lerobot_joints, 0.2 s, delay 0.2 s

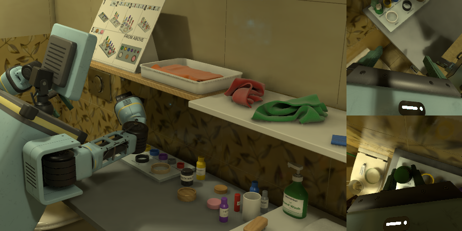R joints 125 -8 -79 60 65 -75 38, 648 145 70, 44 25 -86, 51 -86 1, 37. L joints 94 83 -14 140 119 -82 8, 354 257 206, 35 -51 -79, -82 -58 0, 110. Torso joints 266. Base. Camera -514 -1551 832, 60 74 -31, 78 -63 0
{"right_j1.pos": 124.9, "right_j2.pos": -7.9, "right_j3.pos": -79.1, "right_j4.pos": 60.1, "right_j5.pos": 65.1, "right_j6.pos": -75.1, "right_j7.pos": 37.8, "right_grip.pos": 34, "left_j1.pos": 93.6, "left_j2.pos": 83.2, "left_j3.pos": -14.2, "left_j4.pos": 139.6, "left_j5.pos": 119.0, "left_j6.pos": -82.0, "left_j7.pos": 7.6, "left_grip.pos": 100, "t1.pos": 266.3, "forward.pos": 0.0, "left.pos": 0.0, "turn_left.pos": 0.0}

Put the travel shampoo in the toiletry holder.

{"right_j1.pos": 124.2, "right_j2.pos": -8.0, "right_j3.pos": -79.4, "right_j4.pos": 60.1, "right_j5.pos": 64.6, "right_j6.pos": -74.6, "right_j7.pos": 37.9, "right_grip.pos": 28, "left_j1.pos": 93.6, "left_j2.pos": 83.1, "left_j3.pos": -14.2, "left_j4.pos": 139.5, "left_j5.pos": 119.0, "left_j6.pos": -82.0, "left_j7.pos": 7.6, "left_grip.pos": 100, "t1.pos": 266.2, "forward.pos": -0.1, "left.pos": 0.0, "turn_left.pos": 0.0}
